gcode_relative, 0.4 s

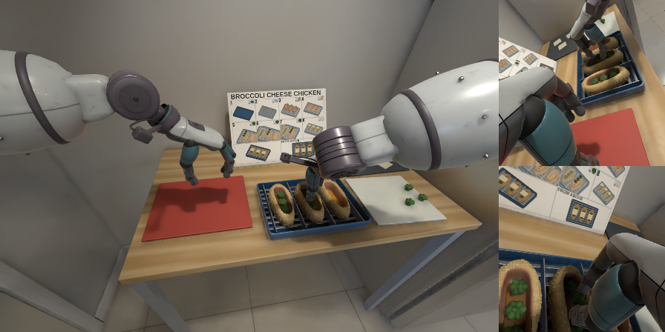R 622 -265 938, 0 0 -100, 86 -51 0, 9, tips 22 37 153, 23 78 155, 9 55 81. L 640 35 1029, -1 1 -100, -29 96 1, 67, tips 22 -14 153, 30 -101 155, 6 -102 155. Base. Camera 233 -12 1367, 78 -11 -62, -14 -99 0

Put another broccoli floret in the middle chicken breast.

T1 G91 G1 X-0.5 Y0.2 Z-1.7 A0.0 B0.0 C0.0 S0.0
T1 M100 (thumb) 0.3 -1.9 0.8
T1 M100 (index) 0.1 1.5 0.5
T2 G91 G1 X0.0 Y0.0 Z0.0 A0.0 B0.0 C0.0 S67.6
